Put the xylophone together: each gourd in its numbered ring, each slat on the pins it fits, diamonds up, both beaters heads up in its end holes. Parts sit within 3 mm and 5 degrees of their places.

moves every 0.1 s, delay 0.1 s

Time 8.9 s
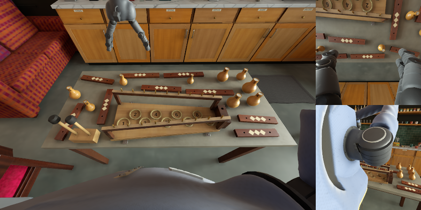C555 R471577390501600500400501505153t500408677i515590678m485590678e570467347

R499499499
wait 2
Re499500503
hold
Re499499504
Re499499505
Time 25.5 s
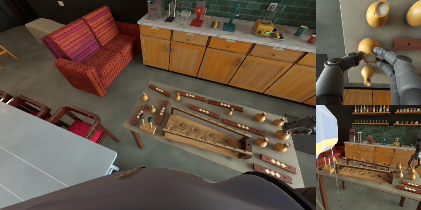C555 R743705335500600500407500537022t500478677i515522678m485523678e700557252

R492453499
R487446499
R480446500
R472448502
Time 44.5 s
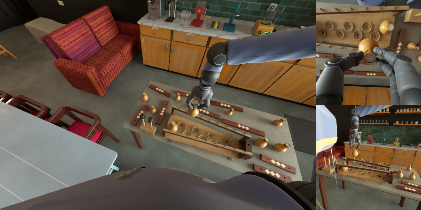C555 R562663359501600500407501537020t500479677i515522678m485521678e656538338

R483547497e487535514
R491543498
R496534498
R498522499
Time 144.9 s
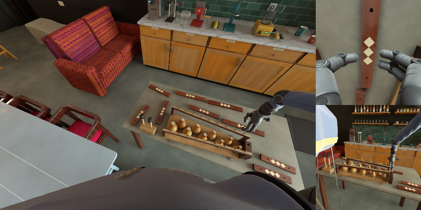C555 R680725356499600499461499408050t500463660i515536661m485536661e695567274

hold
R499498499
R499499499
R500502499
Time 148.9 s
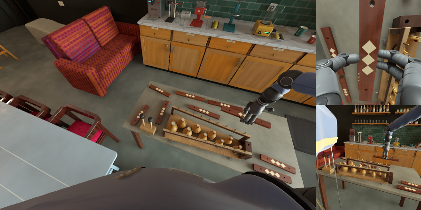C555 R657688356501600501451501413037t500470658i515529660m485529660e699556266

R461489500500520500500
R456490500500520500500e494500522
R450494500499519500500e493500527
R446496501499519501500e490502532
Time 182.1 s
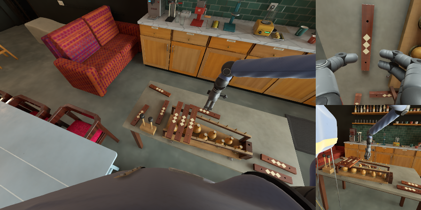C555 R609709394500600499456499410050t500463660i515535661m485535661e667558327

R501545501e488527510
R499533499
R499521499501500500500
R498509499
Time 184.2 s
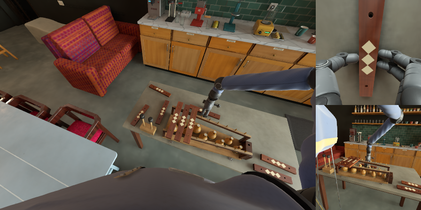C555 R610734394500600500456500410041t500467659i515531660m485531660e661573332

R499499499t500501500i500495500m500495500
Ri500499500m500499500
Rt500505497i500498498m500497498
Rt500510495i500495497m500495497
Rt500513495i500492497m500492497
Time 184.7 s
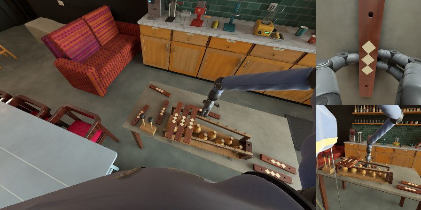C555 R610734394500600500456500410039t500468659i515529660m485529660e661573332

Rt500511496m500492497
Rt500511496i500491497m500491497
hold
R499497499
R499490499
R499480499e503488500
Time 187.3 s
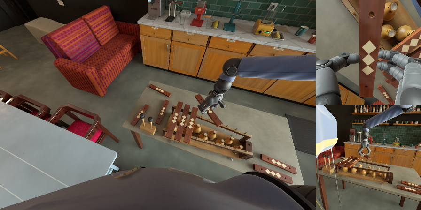C555 R593682365501600500405501469037t500470658i515529659m485529660e677551316

R485493475499519501500e500493500
R485493475499519501500
R484492475500519500500
R485494475499519500500
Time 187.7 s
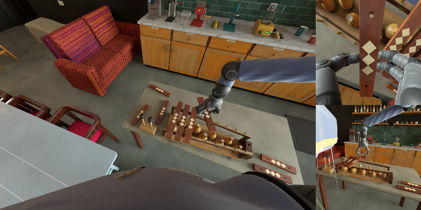C555 R587680356500600500400500497037t500470658i515529659m485529660e676550316

R487494478499519500500
R489495483500519500500
R491497486500519500500e501503499
R492501488499517500500e501502501
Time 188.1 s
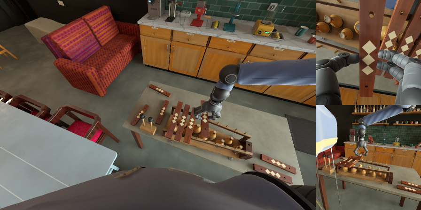C555 R582678348501600500403501525037t500470658i515529659m485529660e676551317

R491510485499510500500e499508502
R489518484e497514504
R491521487e499517502
R495516494e500512500
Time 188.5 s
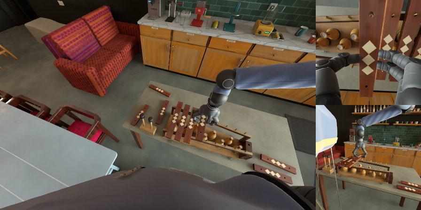C555 R579683342501600499407501537037t500470658i515529659m485529660e674554319

R499509497e503505497
hold
hold
hold
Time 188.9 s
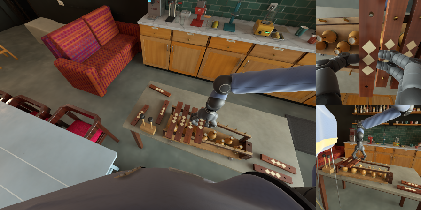C555 R578688341501600499407501536037t500470658i515529659m485529660e673557320

hold
R499500500
R499503499501501500500
R499505499
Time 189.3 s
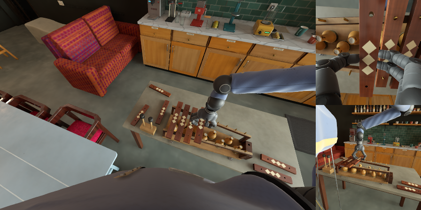C555 R579688341501600499407501536037t500470658i515529659m485529660e673557320

R499504498
R499504499
R499504499
R499504499
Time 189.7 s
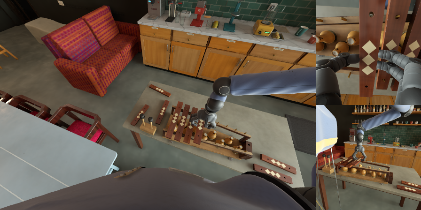C555 R579691341500600500407500537037t500470658i515529659m485529660e673560320

R499504499501500500500
R499504499
R499504499
R499504499
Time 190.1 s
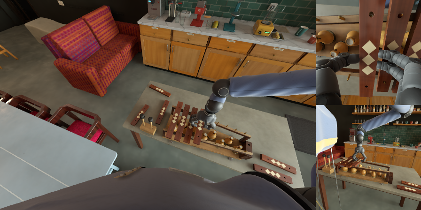C555 R579694341500600500407500537037t500470658i515529659m485529660e673561320

R499504499
hold
hold
hold
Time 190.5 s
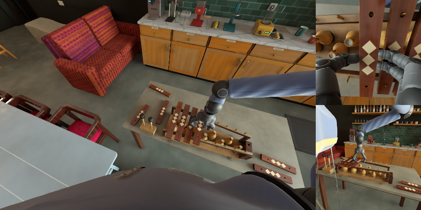C555 R579695341500600500407500537037t500470658i515529659m485529660e673562320

R499497499t500507498i500494498m500494498
R499496499t500502499i500498499m500498499
R499495499t500499500i500501500m500501500
R498495499t500498500i500502500m500502500
Rt500497500i500503500m500503500
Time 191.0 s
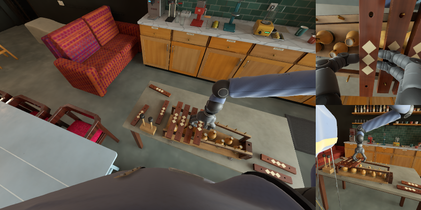C555 R579694341500600500407500537040t500468659i515530660m485530660e673562320

Rt500496501i500504502m500504502
Rt500496501
Rt500497501i500503501m500503501
hold
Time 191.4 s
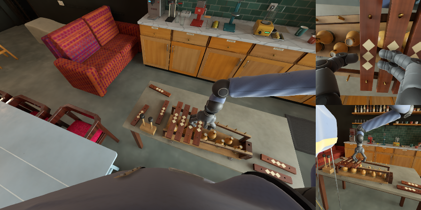C555 R578694341500600500407500537049t500464660i515535661m485535661e673562320

R499497499i500501500m500501500
R499491499
R498484501
R493483506
R486486512e491490513
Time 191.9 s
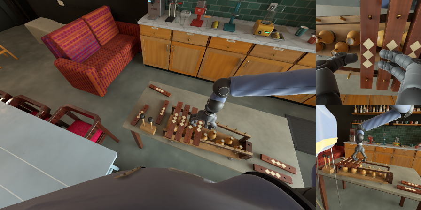C555 R578691341500600501407500537050t500463660i515535661m485535661e674560319

R476491523
R468494532
R463496537499500500500
R462496538e468499533
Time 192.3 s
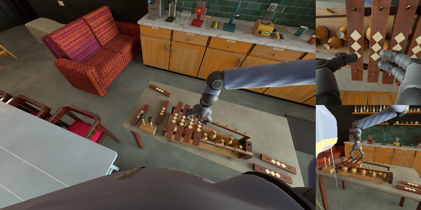C555 R570687350500600500407500537050t500463660i515535661m485535661e665557330

R462496538e467497532
R462496539e464498531
R462496539
R462496538
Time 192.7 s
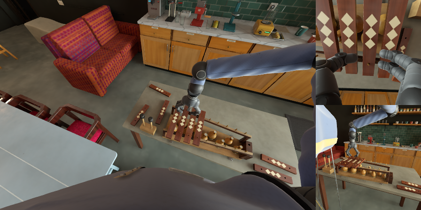C555 R555686366500600499407501537050t500463660i515535661m485535661e650556344

R462496538
R462496539501499501500e463501523
R462498539e462501522
R462500539e461502521
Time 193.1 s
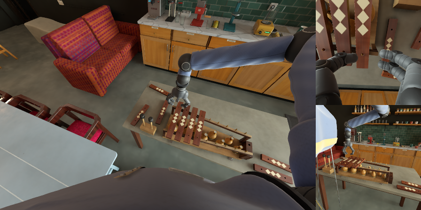C555 R540685383500600499407501537050t500463660i515535661m485535661e634556355

R463510536
R467520533
R474533525
R483544517501500500500
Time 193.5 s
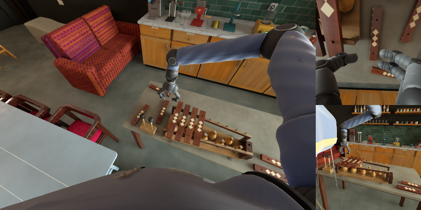C555 R525689399500600499407500536050t500463660i515535661m485535661e617559363

R491551509e481533503
R497552502e486534500
R499549499e490532498
R500545498e492531497
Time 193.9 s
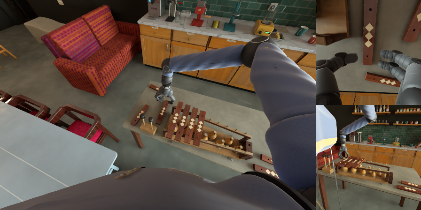C555 R520712404500600499407501536050t500463660i515535661m485535661e606576365

R500533498e495522497
R500522497
R500510498
hold
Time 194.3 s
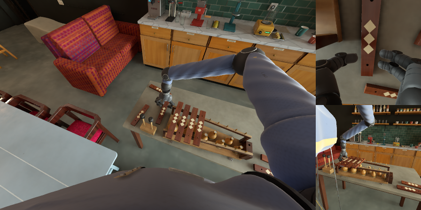C555 R520724404500600499407500536050t500463660i515535661m485535661e605581365

hold
hold
R498503499
R497509499
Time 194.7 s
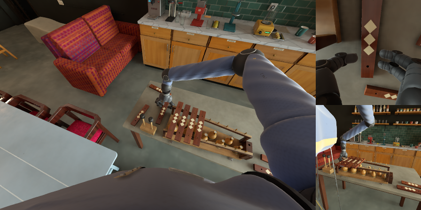C555 R520725404500600500407500536050t500463660i515535661m485535661e605582365

R498514498
R499515498
R500512499
R499508499
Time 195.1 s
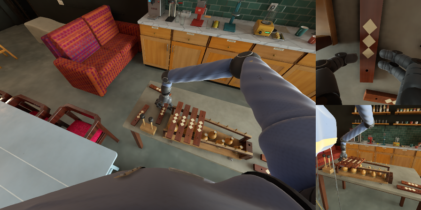C555 R520730403500600500407500536050t500463660i515535661m485535661e603586364

hold
hold
hold
R500501499t500505499i500495499m500495499
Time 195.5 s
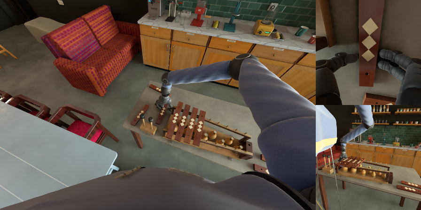C555 R520733403500600500407500536050t500463660i515535661m485535661e603587364

R500502499
hold
Rt500505500i500494500m500494500
Rt500501500
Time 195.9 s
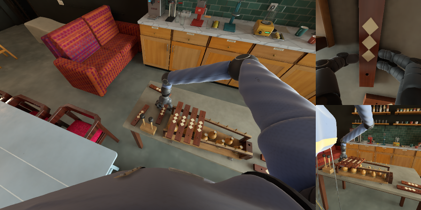C555 R520733403500600500407500536042t500467659i515531660m485531660e603588364

Rt500501500i500499500m500499500
Rt500505497i500497498m500497498
Rt500510496i500494497m500494497
Rt500513495i500491496m500491496
Rt500511496m500492497
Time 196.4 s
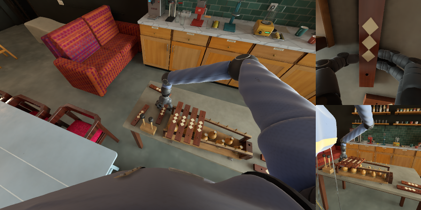C555 R520733403500600500407500536038t500469658i515529660m485529660e603588364

Rt500511496m500491497
R499498499
R499491499
R499481499e502488503
R499466500e505479504
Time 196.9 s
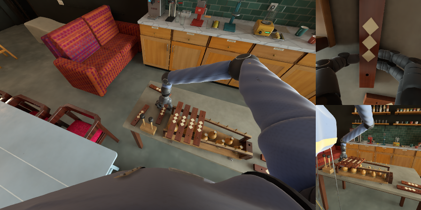C555 R520732403500600500407500536037t500470658i515529660m485529660e603587364

R498455500e508473504
R499446499e510471503
R499442499e512467502
R503442497e513466501
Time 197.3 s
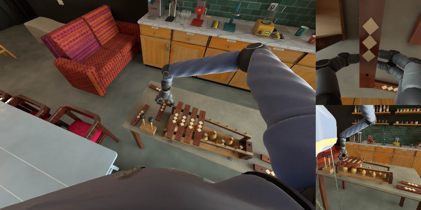C555 R520713403500600501407499536037t500470658i515529660m485529660e607576365

R507443493e515468499
R514447487e524469494
R523453481e530473490
R532464474e537479485
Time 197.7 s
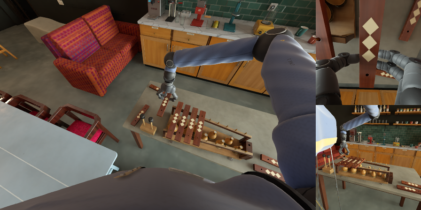C555 R525691400500600501407499536037t500470658i515529660m485529660e616562364

R538474469e543483480
R542486465
R544493465
R545498465
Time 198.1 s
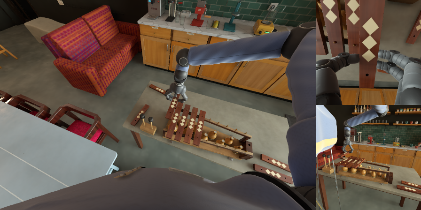C555 R541682387500600501407499536037t500470658i515529660m485529660e633554356

R544500464e543498470
R543500464
R544500464
R544500465
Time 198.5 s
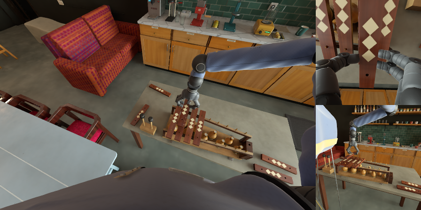C555 R561682371499600500407499536037t500470658i515529660m485529660e656553339

R545500465e541500459
R544500465e539499457
R543500465e538497455
R543500465
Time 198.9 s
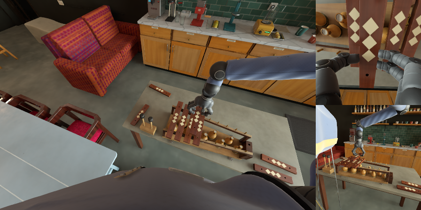C555 R580684357499600500407499536037t500470658i515529660m485529660e672553322

R541501467500500499500
R534499473
R524502479
R513507488
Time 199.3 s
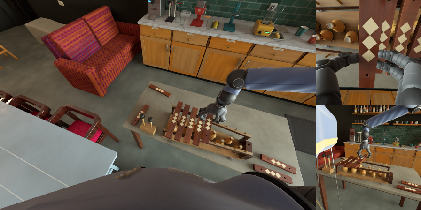C555 R593684347500600501407499536037t500470658i515529660m485529660e682554308

R504510495
R500507499
hold
hold
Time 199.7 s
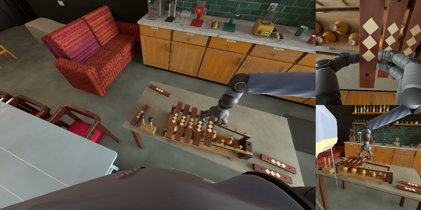C555 R596688345500600500407500536037t500470658i515529660m485529660e684556303

hold
hold
R499499499
R499501499499500500500
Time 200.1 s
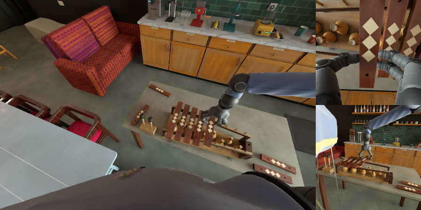C555 R596688345500600500407500536037t500470658i515529660m485529660e684556304

R498503499
R498504499499500501500
R499504499499500501500
R500504499499500501500e502500497
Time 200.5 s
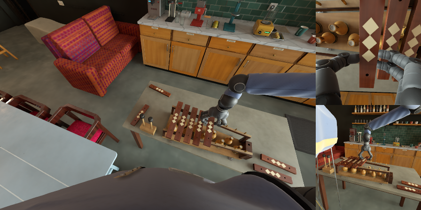C555 R596690345499600499407500536037t500470658i515529660m485529660e684557304

R499504499499500501500
R498504499
R498504499
R499504499
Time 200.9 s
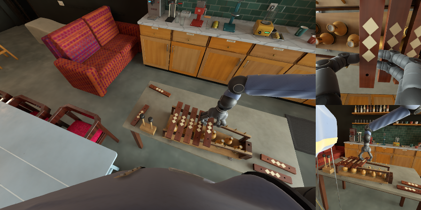C555 R596692345498600498407499536037t500470658i515529660m485529660e684557304

R499504499
R499504499
R499504499
hold
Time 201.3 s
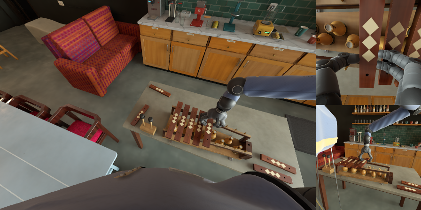C555 R596695345498600498407499536037t500470658i515529660m485529660e683559305

hold
R499498499
hold
R499499499t500510496i500492497m500492498
R499498499t500504498i500496499m500496499
R499496499t500499500i500501500m500501500
R499494499t500498500i500502500m500502500
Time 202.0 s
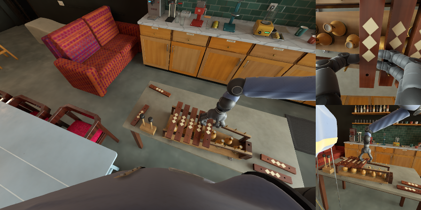C555 R596695345498600498407499536038t500469658i515529660m485529660e684559305

R499495499t500497500i500503500m500503500
R499496499t500497500i500504500m500504500
Rt500496501i500504501m500504501
hold
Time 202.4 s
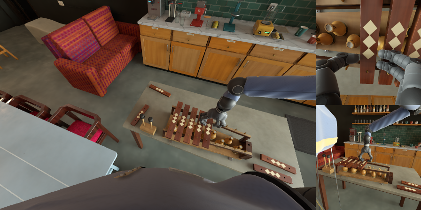C555 R596694345498600498407499536045t500466659i515533660m485533660e684559304

Rt500498501m500502501
Rm500501501
R498492500
R497484501
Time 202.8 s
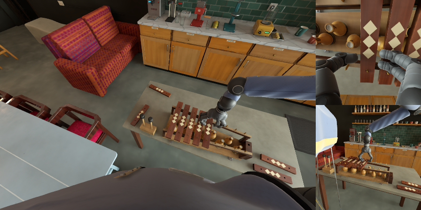C555 R596693345498600498407499536049t500464660i515535661m485536661e684558304

R493475506
R488469512e494485510
R483474520500496500500e488485519
R480484524499490500500
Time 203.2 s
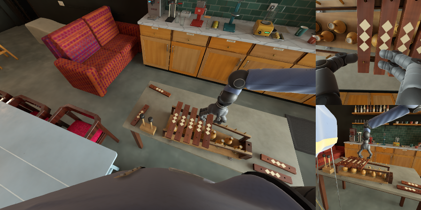C555 R593684349498600498407499536049t500464660i515535661m485536662e683555306

R474495531499485499500
R468500539500484499500
R464504544501484500500
R464504545501485500500e464501542
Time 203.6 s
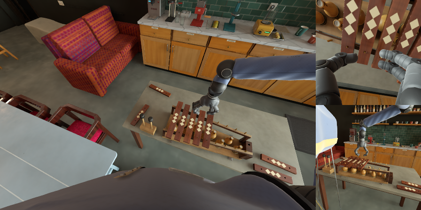C555 R582682363499600497401500516049t500464660i515535661m485536662e673551321

R464504545501485500500e462499541
R463503545501485500500
R464504544501484500500
R464504545502484500500
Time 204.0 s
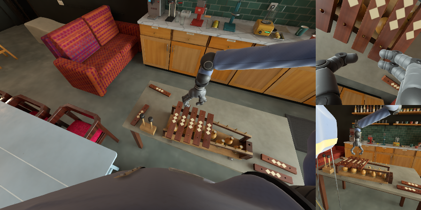C555 R568684382500600497400499494049t500464660i515535661m485536662e657551338

R464504546502484500500e458502532
R464503546501485500500
R463503545501485500500
R463504545502485500500
